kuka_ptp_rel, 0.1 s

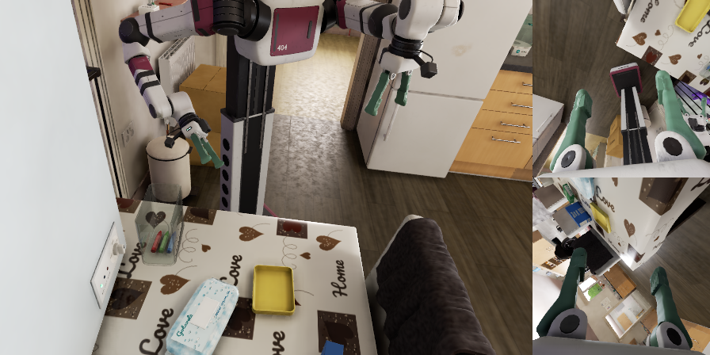R joints -60 53 116 -134 -10 -50, 207 -348 149, 86 7 -51, -43 63 -64, 100. L joints 96 -3 27 -160 115 -150, 526 -57 407, 0 0 -100, 0 -100 0, 100. Torso joints 837. Camera 943 -767 739, -60 52 -60, 60 80 9

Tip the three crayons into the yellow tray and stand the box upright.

R: PTP_REL {A1 0.62, A2 -4.60, A3 -3.47, A4 -1.41, A5 -4.66, A6 4.55}
L: PTP_REL {A1 0.19, A2 0.00, A3 -0.45, A4 0.02, A5 -0.25, A6 -0.07}
